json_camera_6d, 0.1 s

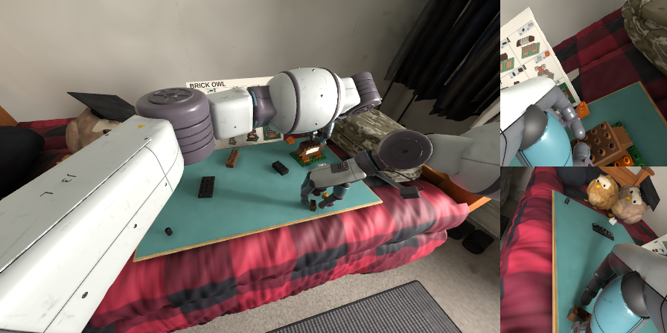R 199 110 515, -8 72 69, -97 -21 10, 14, tips 21 34 153, 23 82 154, 8 54 93. L 251 -102 670, 0 73 68, 43 62 -66, 0, tips 24 -43 132, 27 -72 134, 9 -55 81. Camera 481, 0 -74 -68
{"right": {"position": [0.199, 0.110, 0.515], "rotation": [-0.214, 0.660, -0.721, -0.973, -0.205, 0.101], "gripper": 0.014, "thumb": [0.021, 0.034, 0.153], "index": [0.023, 0.082, 0.154], "middle": [0.008, 0.054, 0.093]}, "left": {"position": [0.251, -0.102, 0.670], "rotation": [0.905, -0.292, 0.310, 0.426, 0.616, -0.663], "gripper": 0.000, "thumb": [0.024, -0.043, 0.132], "index": [0.027, -0.072, 0.134], "middle": [0.009, -0.055, 0.081]}}

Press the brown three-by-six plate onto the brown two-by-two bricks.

{"right": {"position": [0.199, 0.112, 0.518], "rotation": [-0.214, 0.661, -0.719, -0.973, -0.206, 0.100], "gripper": 0.012, "thumb": [0.021, 0.037, 0.153], "index": [0.023, 0.081, 0.154], "middle": [0.008, 0.054, 0.094]}, "left": {"position": [0.250, -0.110, 0.660], "rotation": [0.907, -0.288, 0.307, 0.421, 0.617, -0.665], "gripper": 0.003, "thumb": [0.024, -0.042, 0.133], "index": [0.026, -0.075, 0.135], "middle": [0.009, -0.055, 0.092]}}
